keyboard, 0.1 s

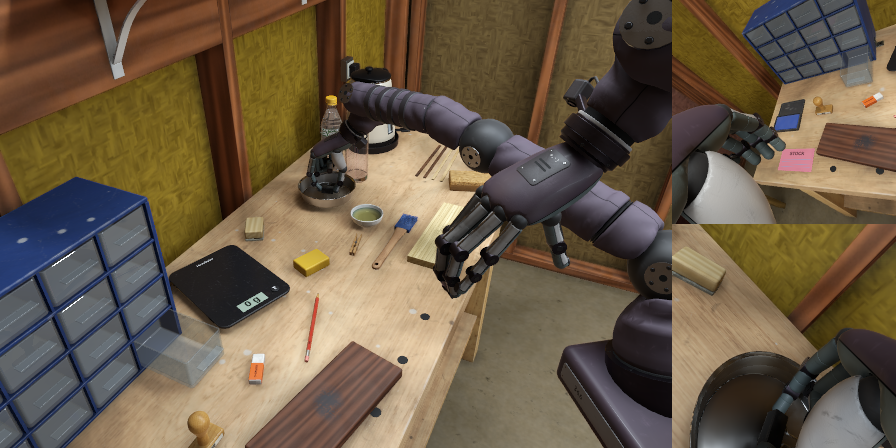R -37 681 1185, -5 100 -2, -99 -5 15, 14, tips 15 20 140, 15 60 140, 7 38 65, -9 37 57, -23 35 53. L 180 368 457, 0 100 0, 99 0 16, 114, tips 15 24 137, 21 -109 141, 4 -109 141, -13 -110 136, -28 -111 118. Camera 1598, -1 56 83, 100 2 0

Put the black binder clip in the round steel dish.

R> f1 x14 thumb 0 -5 1 index -1 5 1
